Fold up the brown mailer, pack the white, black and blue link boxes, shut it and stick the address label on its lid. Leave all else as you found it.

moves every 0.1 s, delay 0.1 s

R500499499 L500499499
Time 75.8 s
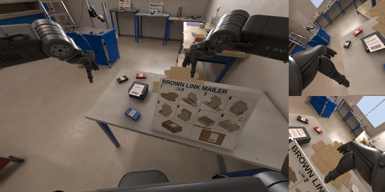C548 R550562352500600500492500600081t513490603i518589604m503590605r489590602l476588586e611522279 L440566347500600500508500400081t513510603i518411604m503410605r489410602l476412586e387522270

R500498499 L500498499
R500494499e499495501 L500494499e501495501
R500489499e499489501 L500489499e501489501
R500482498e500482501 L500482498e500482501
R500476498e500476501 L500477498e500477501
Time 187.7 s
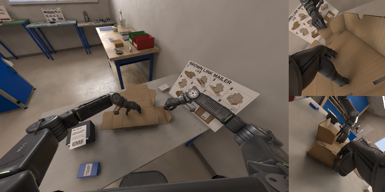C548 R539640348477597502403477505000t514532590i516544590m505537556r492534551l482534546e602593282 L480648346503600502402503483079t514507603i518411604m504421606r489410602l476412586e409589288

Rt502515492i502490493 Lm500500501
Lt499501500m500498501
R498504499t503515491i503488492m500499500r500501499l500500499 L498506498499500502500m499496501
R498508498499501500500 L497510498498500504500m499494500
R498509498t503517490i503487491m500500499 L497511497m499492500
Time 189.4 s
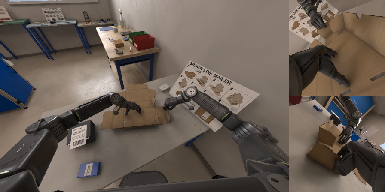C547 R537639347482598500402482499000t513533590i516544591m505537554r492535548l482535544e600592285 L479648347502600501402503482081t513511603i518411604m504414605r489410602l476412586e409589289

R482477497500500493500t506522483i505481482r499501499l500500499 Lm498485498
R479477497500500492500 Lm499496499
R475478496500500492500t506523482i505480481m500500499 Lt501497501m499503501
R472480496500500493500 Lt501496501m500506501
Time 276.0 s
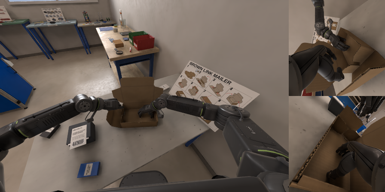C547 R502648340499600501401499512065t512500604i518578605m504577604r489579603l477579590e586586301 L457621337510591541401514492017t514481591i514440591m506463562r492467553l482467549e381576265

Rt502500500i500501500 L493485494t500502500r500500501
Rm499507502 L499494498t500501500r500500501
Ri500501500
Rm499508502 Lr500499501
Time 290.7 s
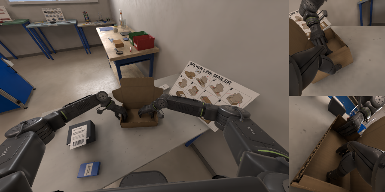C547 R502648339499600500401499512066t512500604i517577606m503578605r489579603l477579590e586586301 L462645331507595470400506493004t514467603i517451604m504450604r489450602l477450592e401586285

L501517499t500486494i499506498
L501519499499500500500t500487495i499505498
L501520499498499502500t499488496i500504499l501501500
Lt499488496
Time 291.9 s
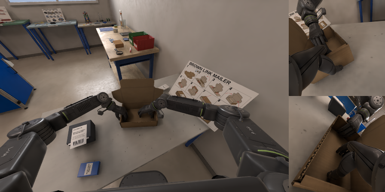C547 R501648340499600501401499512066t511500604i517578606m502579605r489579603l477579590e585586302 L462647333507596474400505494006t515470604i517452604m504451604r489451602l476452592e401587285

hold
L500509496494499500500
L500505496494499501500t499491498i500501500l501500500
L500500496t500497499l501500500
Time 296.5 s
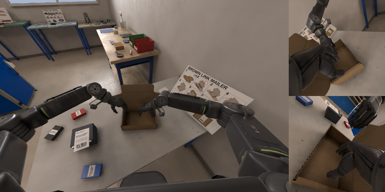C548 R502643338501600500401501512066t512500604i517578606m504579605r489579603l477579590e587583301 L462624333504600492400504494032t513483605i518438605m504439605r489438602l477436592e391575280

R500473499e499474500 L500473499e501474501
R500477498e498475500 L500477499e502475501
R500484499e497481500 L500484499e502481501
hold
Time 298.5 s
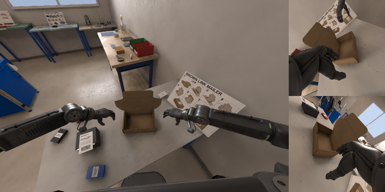C548 R540636326490599510418487556072t513497604i518582605m504582605r489582603l477581589e622569266 L445631321508600502417508445050t512492605i518429605m503429605r489429602l477428592e375570253

R564501478502521505500 L473508479504476499500t500503500i500497500m500497500r500497500l500497499
R545500484 L474508479503476499500t500507500i500493500m500493500r500493500l500494498
R524500490500507502500 L475508479503477499500
L482505485502484499500
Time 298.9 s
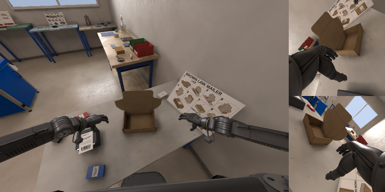C547 R564636319487598516436479574074t512496604i518583605m504582605r489583603l477583588e628556252 L435635314507599509438512422063t512498605i518423605m503423606r489422602l477423591e371565241

hold
hold
L500500499500499500500
hold
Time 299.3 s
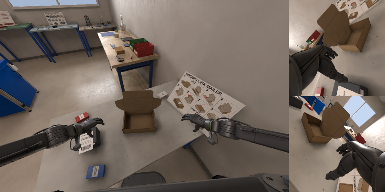C547 R566636318487598516438479576074t512496604i518583605m504582605r489583603l477583588e628555250 L431636310507599512449514415071t512502605i518419605m503419605r489419602l477420590e370562237

hold
hold
B500499504
B499494515
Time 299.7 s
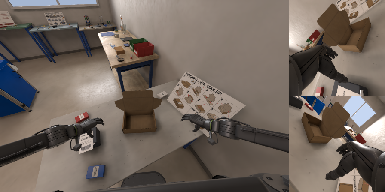C548 R566636318487598516438479576074t512496604i518583605m504582605r489583603l477583588e628555250 L431636310507599512450514414071t512502605i518419605m503419605r489419602l477420590e370562237

B498488532
L501499499 B498482548
B498478561
B498474569
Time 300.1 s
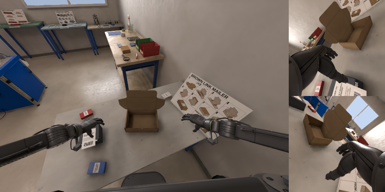C548 R566636318487598516438480576074t512496604i518583605m504582605r489583603l477583588e629555250 L431636310507599512450514415071t512502605i518419605m503419605r489419602l477420590e371562237

B498473573
R500500499 B498473572
B498476566
B498479556
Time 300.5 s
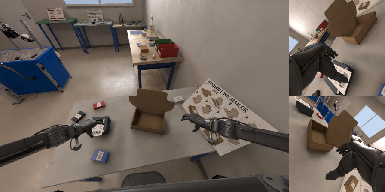C547 R565636318487598516438479576074t512496604i518583605m504582605r489583603l477583588e628555251 L430636310507599512450514415071t512502605i518419605m503419605r489419602l477420590e370562237

B499485542
B499491526
hold
hold
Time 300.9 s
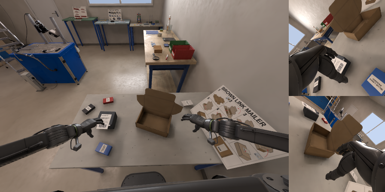C547 R565636318487598516438479576074t512496604i518583605m504582605r489583603l477583588e627555251 L430636310507599512450514415071t512502605i518419605m503419605r489419602l477420590e370562237

hold
hold
hold
R513503504501510497500 L505507486499495501500t500501500i500499500m500499500r500499500l499497499
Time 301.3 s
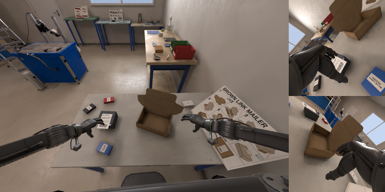C548 R566636318487598516438480576074t512496604i518583605m504582605r489583603l477583588e628555250 L431636310507599512450514415071t512502605i518419605m503419605r489419602l477420590e371562237

R524505510503520493500i500499500r500499500l500499500 L508515474497490501500t500502500i500498500m500498500r500498500
R534506516506529490500t500499500i500501500m500501500r500501500l500501500 L511522462496485502500i500497500m500498500r500498500l500497499
R538505521507534489500t500501500i500499500m500499500r500499500l500499500 L513526458496483502500t500502500m500498500r500498500l500498499
R538507532507531488500t500499500i500501500m500501500r500501500l500501500 L512532464494485502500t500502500i500498500m500497500r500497500l500498499
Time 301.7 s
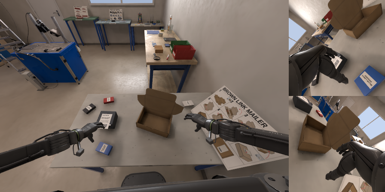C548 R572638321496598519450481585074t512496604i518583605m504583605r489583603l477583588e628555250 L432640304505599510457511410075t512504605i518417605m503417606r489417602l476417589e370563235

R537509546504525488500t500501500i500499500m499500500r500499500l500499500 L509541475492489503500
R534510560502517488500t500498500i500502500m500502500r500501500l500501499 L505538487492494503500
R530510569500511488500t500500501i500500501m500499500r500499500l500500501 L502525494
R525511573499508488500t500498500i500501500m500502500r500502500l500502499
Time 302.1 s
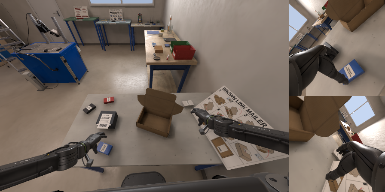C547 R585641335515596523475481595075t512496604i518583605m503583605r489583603l477582588e626561256 L435652294501600502471503404079t512506605i518415605m503415606r489414602l476415588e372571237

R521513575498507488500t501500500m500501500r500501500l500501500 L500502498499500500500
R517516575496505490500t500499500i500501500m500502500r500502500l500502500e469530556
R512521575493503493500i500501500
R507525575491501495500t500499500i500501500
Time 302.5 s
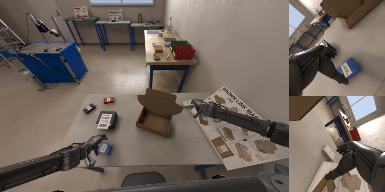C548 R593646359529594519482486597077t513494604i518584605m503584605r489585603l477585588e619573270 L436655294500600500471500404079t512506604i518415605m503415606r489414602l476415588e373573237

R503528574490500496500
R500522559492500497500
R499511536
hold
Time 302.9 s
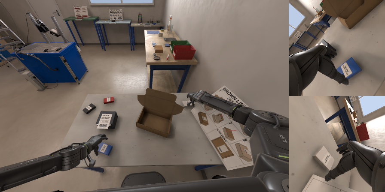C548 R595655382533594507482499598079t513493604i518585605m503585605r489585603l477583588e602580291 L436655293500600500471500404079t512506604i518415605m503415606r489414602l476415588e373573237

hold
hold
hold
hold
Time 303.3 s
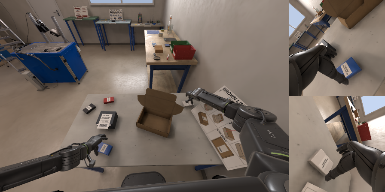C548 R595655386534594506482500598079t513493604i518585605m503585605r489585603l477583588e598581295 L436655293500600500471500404079t512506604i518415605m503415606r489414602l476415588e373573237

hold
L499499499
R500499499
hold
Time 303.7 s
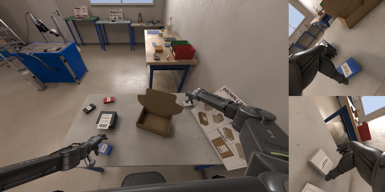C548 R595656386534594506482500598079t513493604i518585605m503585605r489585603l477583588e598581294 L436655293500600500471500404079t512506604i518415605m503415606r489414602l476415588e373573237

hold
R500502499 L500502499
R501515498 L500515499500501500500
R502530496t500501500i500499500r500499499l499500500 L501529499500503500500t500499500i500502500m500502500r500502500l500501500
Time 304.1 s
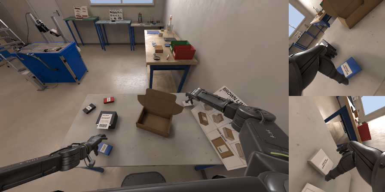C548 R595656386534594506482500598079t513493604i518585605m503585605r489585603l477583588e598581295 L436655293500600500471500404079t512506604i518415605m503415606r489414602l476415588e373573237

R502537496t500506501i500497501m500498500 L501536499t500495501i500503501m500501500
R500535498t500502500i500498500l500499501 L501534499t500498500i500502500m500501500l500502501
R500526499t500502500m500499500r500497500 L500526499r500503500
R499517498t500509501i500495500m500497500 L500518499t500493501i500503500m500502500
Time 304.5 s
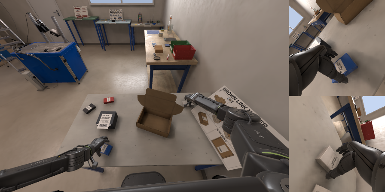C548 R595667385534594506482500598073t513497605i518583606m503583605r489584602l476582589e592586296 L436666293500600500469500405074t512503605i518418606m503416606r489416602l477419589e375579238

R500509498t500501500i500499500m500499500 L500510499t500499500i500501500
Rt500508501i500496501m500497500 Lt500497500i500501500m500501500
Rt500496499i500501500m500499500 Lt501490501i500506501m500503500
Rt500503500i500498500m500498500r500496500l500497501 Lt500499500i500503500m500504500r500503500l500502501
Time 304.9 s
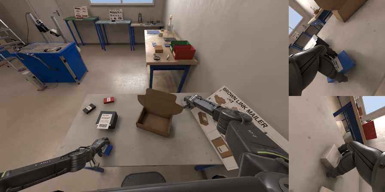C548 R595671385534594506482500598065t513502606i518580606m504581605r489581602l477582589e588589297 L436670293500600500468500405069t512500605i518419606m503417605r489418602l477419589e376582238

Rt500496499i500501499m500498500r500497500l500501500 Lt500500499i500503499m500505499r500504500l500503501
Rt500501499i500498499m500496500r500497500l500499501 Lt500505499i500497499m500499500
Rt500503500i500499500m500498500l500498501 Lt500494500i500502500m500502500
Rt500514500i500494501m500496500 Lt500501500i500501500m500501500
